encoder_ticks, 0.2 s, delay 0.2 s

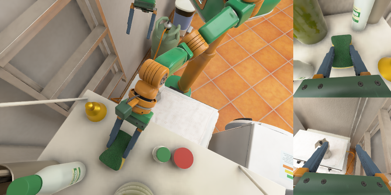R joints 49 39 -59 129 -134 59 25, 390 32 370, 47 68 -56, 82 -58 -1, 80. L joints 70 15 25 48 152 65 9, 579 462 429, 60 52 -61, 66 -75 1, 41. Torso joints 945. Camera 514 492 849, -13 -33 -94, -95 32 2
2609,2496,1379,3518,518,2714,2331,80,2850,2220,2330,2599,3774,2782,2150,41,945

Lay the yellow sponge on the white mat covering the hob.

2609,2496,1379,3518,518,2714,2331,80,2858,2219,2332,2604,3773,2793,2142,37,945
